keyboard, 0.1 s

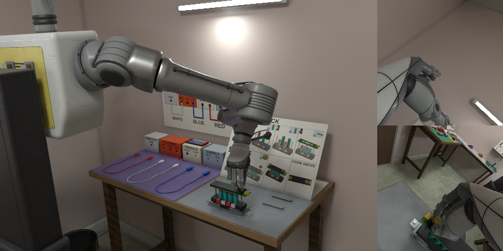R 156 557 1167, 0 100 -1, -46 0 -89, 16, tips 16 34 135, 26 66 135, 7 66 136, -11 44 71. L -431 54 1621, 92 -17 36, 39 36 -84, 104, tips 9 10 133, 25 -112 135, 7 -113 135, -11 -113 131. Base. Camera 662, -2 27 96, 100 6 0

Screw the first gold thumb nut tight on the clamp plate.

R> f1 e6 x16 thumb 1 6 -2 index -1 -2 -2 middle 0 -3 -1 ring 0 0 -2
